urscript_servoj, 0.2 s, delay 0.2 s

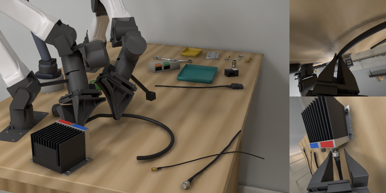R joints 13 -29 153 40 120 -57, 246 -376 49, 35 -43 -83, -82 29 -50, 36. L joints 59 47 68 29 58 -68, 316 -232 30, -20 -70 -69, 72 -58 38, 9. Camera 636 -1279 510, -21 91 -36, 97 23 1
servoj([0.2329, -0.5131, 2.6653, 0.7008, 2.0902, -0.9947]) # right
rq_move(132) # right
servoj([1.0271, 0.8269, 1.1799, 0.5139, 1.0104, -1.1893]) # left
rq_move(225) # left

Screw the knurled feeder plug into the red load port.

servoj([0.0065, -0.0102, 2.2111, 1.1857, 1.7826, -1.2149]) # right
rq_move(237) # left
